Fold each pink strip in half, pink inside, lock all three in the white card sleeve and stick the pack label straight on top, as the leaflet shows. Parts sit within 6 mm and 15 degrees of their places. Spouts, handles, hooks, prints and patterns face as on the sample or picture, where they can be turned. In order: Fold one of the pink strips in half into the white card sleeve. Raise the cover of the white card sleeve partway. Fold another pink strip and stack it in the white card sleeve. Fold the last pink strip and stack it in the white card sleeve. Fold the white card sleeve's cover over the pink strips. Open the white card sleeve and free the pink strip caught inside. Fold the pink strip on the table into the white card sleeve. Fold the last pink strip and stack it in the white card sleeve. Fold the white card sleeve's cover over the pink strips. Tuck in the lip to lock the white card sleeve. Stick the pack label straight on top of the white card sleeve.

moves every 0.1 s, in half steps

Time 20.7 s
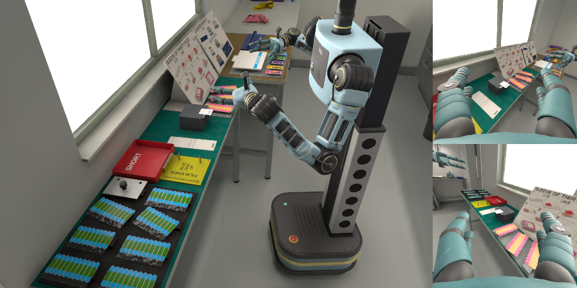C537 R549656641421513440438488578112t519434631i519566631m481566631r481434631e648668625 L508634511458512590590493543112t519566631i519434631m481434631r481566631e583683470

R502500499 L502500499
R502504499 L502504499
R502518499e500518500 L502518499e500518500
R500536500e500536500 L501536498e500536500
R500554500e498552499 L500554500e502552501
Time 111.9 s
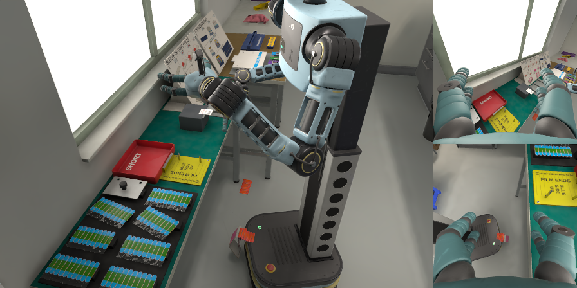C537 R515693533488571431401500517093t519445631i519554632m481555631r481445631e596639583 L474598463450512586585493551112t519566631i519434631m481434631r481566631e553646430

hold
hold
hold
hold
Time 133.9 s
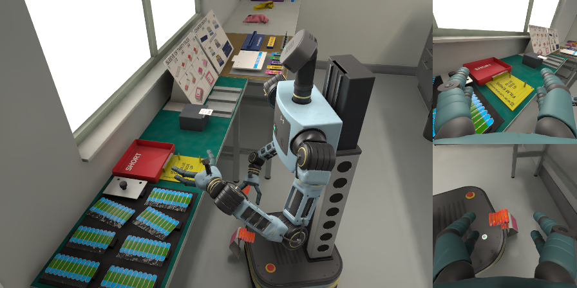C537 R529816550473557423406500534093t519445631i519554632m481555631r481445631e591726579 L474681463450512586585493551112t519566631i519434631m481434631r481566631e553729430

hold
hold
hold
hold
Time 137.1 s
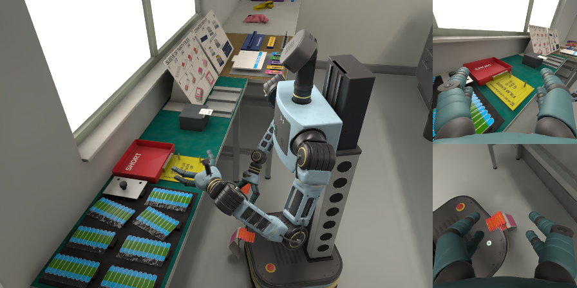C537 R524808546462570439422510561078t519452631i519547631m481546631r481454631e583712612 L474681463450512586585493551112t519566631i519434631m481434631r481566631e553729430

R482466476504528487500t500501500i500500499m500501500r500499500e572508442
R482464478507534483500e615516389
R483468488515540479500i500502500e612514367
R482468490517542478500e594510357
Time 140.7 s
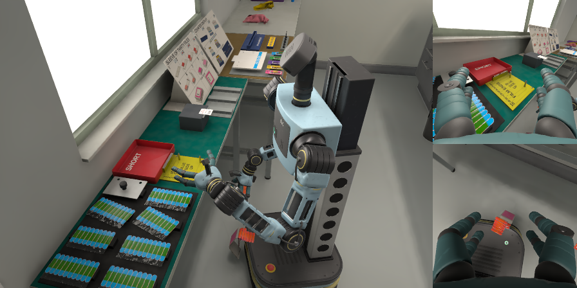C537 R515795537462589477475514596078t519453631i519547631m481547631r481453631e607718560 L474681463450512586585493551112t519566631i519434631m481434631r481566631e551731429

R500536500e500538500 Le472524487
R500540500e500542500 Le469526484
R500544500e500546500 Le465528483
R499548502e500550500 Le463528483
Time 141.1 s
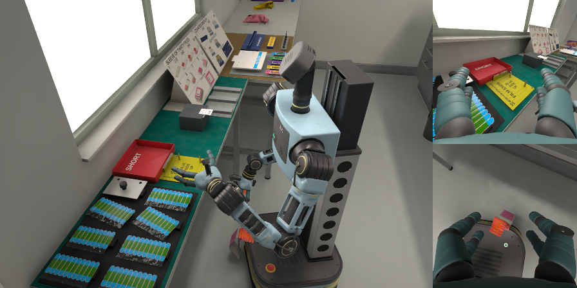C537 R515801537462589477475514596078t519453631i519547631m481547631r481453631e607724560 L474681463450512585585493551112t519566631i519434631m481434631r481566631e546735427

R501552502e500552500 Le462528482
R501556502e500554500 Le462526482
R502556501e500554500 Le462524482
R500556500e500554500 Le461524484
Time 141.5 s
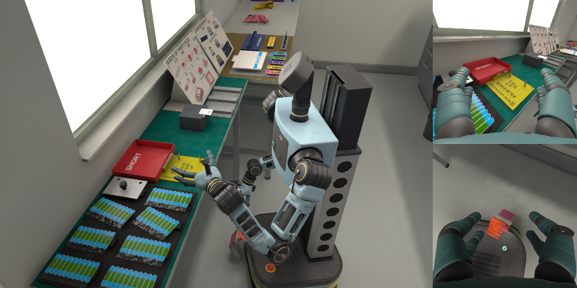C537 R515810537462589477475514596078t519453631i519547631m481547631r481453631e606733560 L474681463450513585585493551112t519566631i519434631m481434631r481566631e540739424

R500554500e500554500 Le463522485
R500554500e500554500 Le463520485
R500550500e500554500 Le465520485
R502548501e502552501 Le466518488
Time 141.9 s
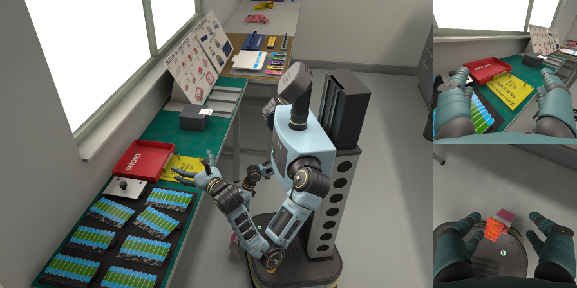C537 R515820537462589477475514596078t519453631i519547631m481547631r481453631e606743560 L474681463450512586585493551112t519566631i519434631m481434631r481566631e534743421

R502542501e502546501 Le470516489
R502538501e500540500 Le476512491
R500532500e500534500 Le481510492
R500528500e500528500 Le485508495
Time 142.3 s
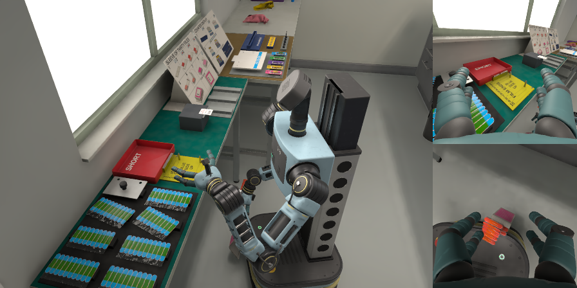C537 R515827537462589477475514596078t519453631i519547631m481547631r481453631e607750560 L474681463450512586585493551112t519566631i519434631m481434631r481566631e529745419

R500520500e500520500 L503500503
R502514501e500514500
hold
hold
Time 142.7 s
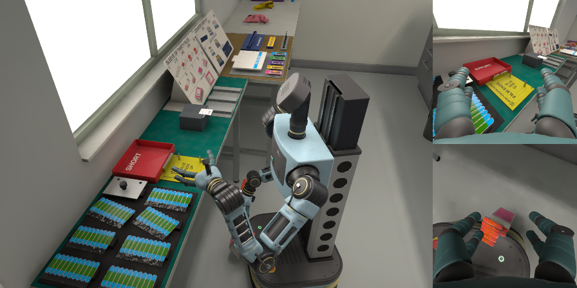C537 R515829537462589477475514596078t519453631i519547631m481547631r481453631e607752560 L474681463450512586585493551112t519566631i519434631m481434631r481566631e527746419

hold
hold
hold
hold
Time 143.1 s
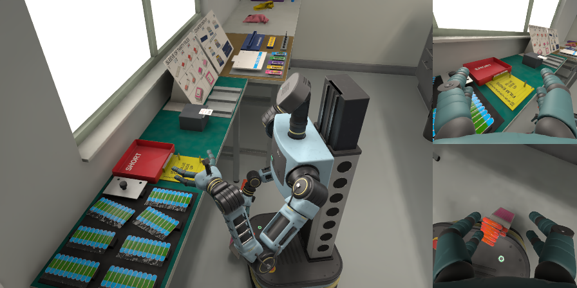C537 R515829537462590477475514596078t519453631i519547631m481547631r481453631e607753560 L474681463450512585585493551112t519566631i519434631m481434631r481566631e527746419

R499502498
R496506486498504493500e486512504
R492512466495512484500e469528513
R488518450494522473500e447546524
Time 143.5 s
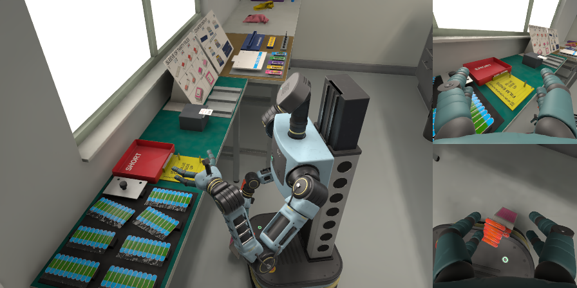C537 R514830535465591477477516596078t519453631i519547631m481547631r481453631e605754561 L474681463450512585585493551112t519566631i519434631m481434631r481566631e527746419

R485524447498532466500e426558532
R481526461509542465500e409564537
R476524484520548468500e400560539
R471520506528550477500e401550537
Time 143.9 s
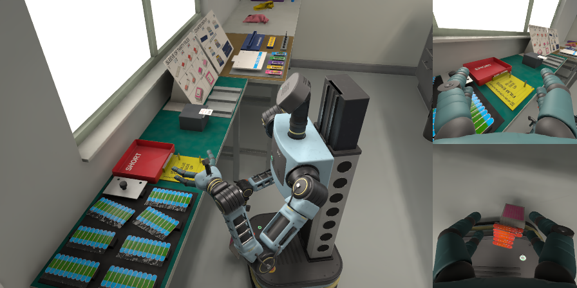C537 R511835528480597488505513599078t519453631i519547631m481547631r481453631e591764566 L474681463450512585585493551112t519566631i519434631m481434631r481566631e527746419

R471512520529546486500e413536530
R476506524523536494500e437522523
R485502516513522498500e463512512
R493500508
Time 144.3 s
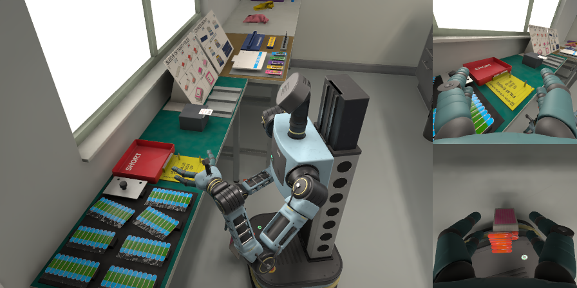C537 R507836531483598504525500597078t519453631i519547631m481547631r481453631e580769571 L474681463450512585585493551112t519566631i519434631m481434631r481566631e527746419

hold
hold
hold
hold
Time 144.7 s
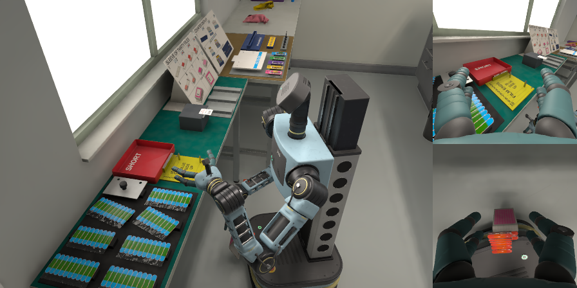C537 R507836531483599504525500597078t519453631i519547631m481547631r481453631e579769571 L474681463450512585585493551112t519566631i519434631m481434631r481566631e527746419

hold
hold
hold
hold
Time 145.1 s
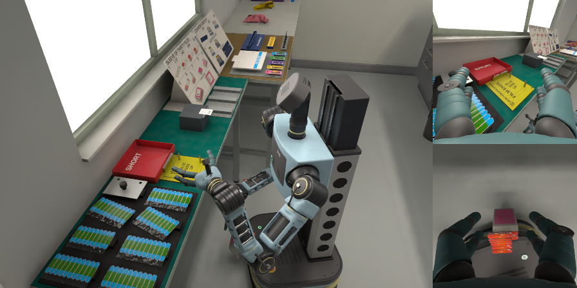C537 R507836531483599504525500597078t519453631i519547631m481547631r481453631e579769571 L474681463450512585585493551112t519566631i519434631m481434631r481566631e527746419

hold
hold
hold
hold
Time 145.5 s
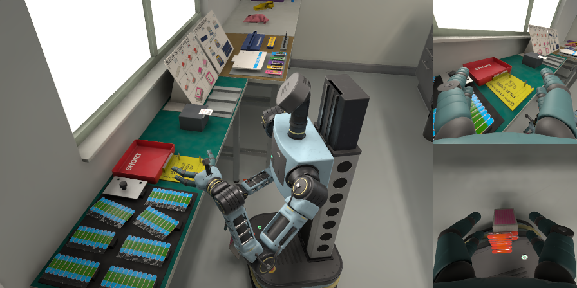C537 R507836531483599504525500597078t519453631i519547631m481547631r481453631e579769571 L474681463450512585585493551112t519566631i519434631m481434631r481566631e527746419

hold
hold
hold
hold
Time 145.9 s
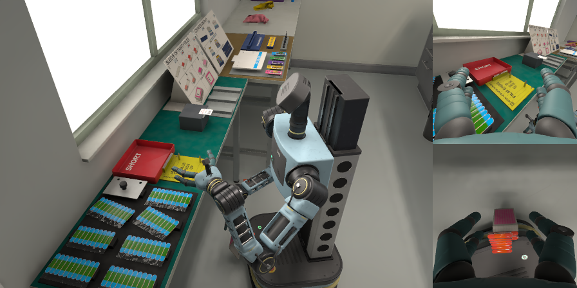C537 R507836531483599504525500597078t519453631i519547631m481547631r481453631e579769571 L474681463450512585585493551112t519566631i519434631m481434631r481566631e527746419

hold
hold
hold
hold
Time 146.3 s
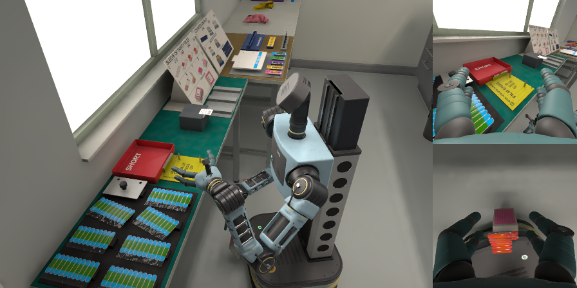C537 R507836531483599504525500597078t519453631i519547631m481547631r481453631e579769571 L474681463450512585585493551112t519566631i519434631m481434631r481566631e527746419

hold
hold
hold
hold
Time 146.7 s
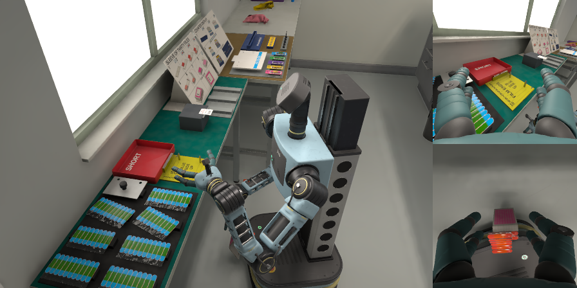C537 R507836531483599504525500597078t519453631i519547631m481547631r481453631e579769571 L474681463450512585585493551112t519566631i519434631m481434631r481566631e527746419

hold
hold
R500502500
R498516499501498502500
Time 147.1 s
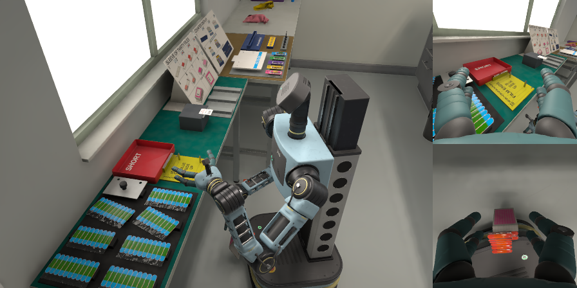C537 R507836531483599504525500597078t519453631i519547631m481547631r481453631e579769571 L474681463450512585585493551112t519566631i519434631m481434631r481566631e527746419

R496532501501496502500
R494552500501494504500
R494562500501494504500
R496564499501494504500
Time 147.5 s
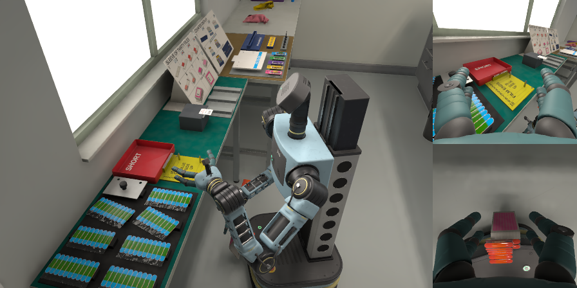C537 R506844531482598505523500597078t519453631i519547631m481547631r481453631e577770570 L474681463450512585585493551112t519566631i519434631m481434631r481566631e527746419

R498560499501496504500
R502554501
R504552501e484504499
R504548499
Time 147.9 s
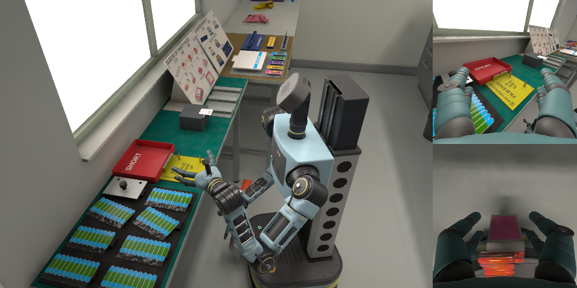C537 R506853531480598505521499598078t519453631i519547631m481547631r481453631e575770569 L474681463450512585585493551112t519566631i519434631m481434631r481566631e527746419

R504548499
R504542499
R504536501
R502522501
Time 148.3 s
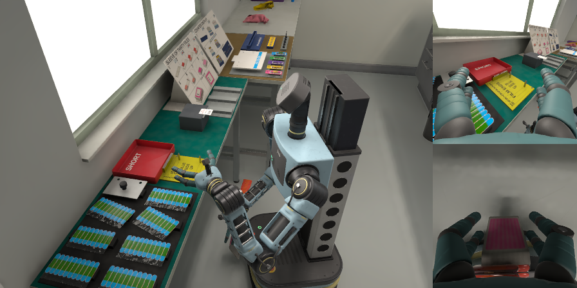C537 R507862531480598505521500598078t519453631i519547631m481547631r481453631e572771568 L474681463450512585585493551112t519566631i519434631m481434631r481566631e527746419

hold
hold
hold
hold
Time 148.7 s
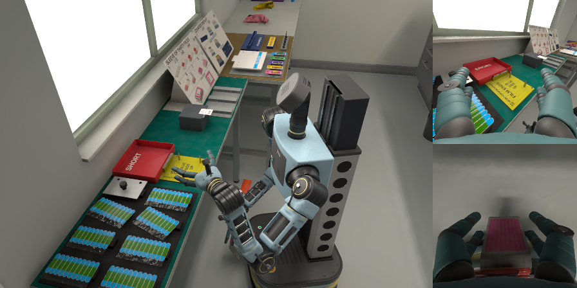C537 R507862531480598505521500598078t519453631i519547631m481547631r481453631e572771568 L474681463450512585585493551112t519566631i519434631m481434631r481566631e527746419

hold
R500500500
hold
R498500499
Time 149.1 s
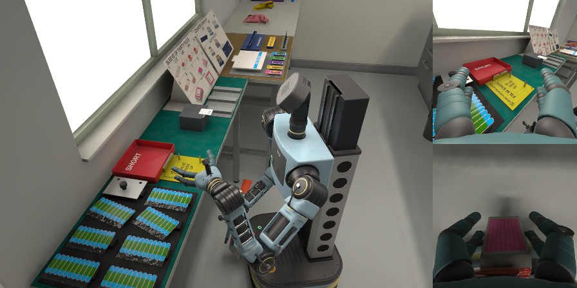C537 R507862531480598505521500598078t519453631i519547631m481547631r481453631e571771568 L474681463450512585585493551112t519566631i519434631m481434631r481566631e527746419

hold
hold
hold
hold
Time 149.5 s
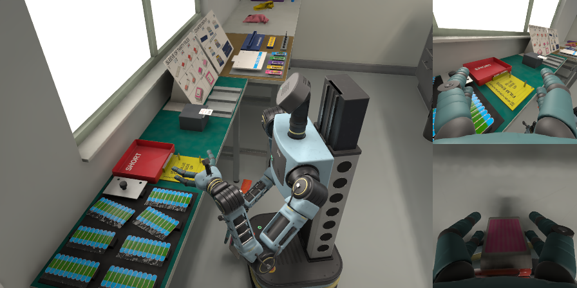C537 R507862531480598505521500598078t519453631i519547631m481547631r481453631e571771568 L474681463450512585585493551112t519566631i519434631m481434631r481566631e527746419

hold
hold
hold
hold
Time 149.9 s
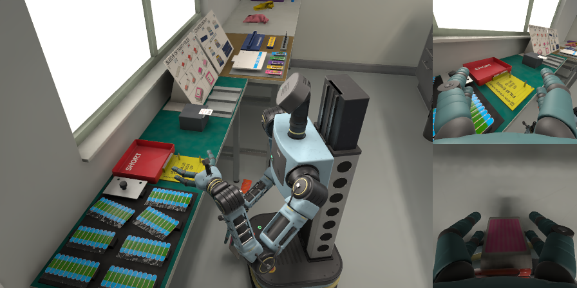C537 R506862531480598505521500598078t519453631i519547631m481547631r481453631e571771568 L474681463450512585585493551112t519566631i519434631m481434631r481566631e527746419

hold
hold
hold
hold
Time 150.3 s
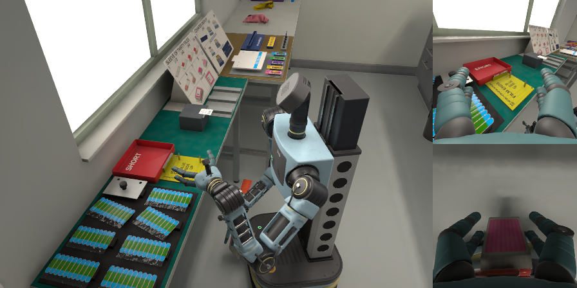C537 R506862531480598505521500598078t519453631i519547631m481547631r481453631e571771568 L474681463450512585585493551112t519566631i519434631m481434631r481566631e527746419

hold
Ri500499500m500499500r500501500
Rt500511500i500489500m500488500r500512500
hold
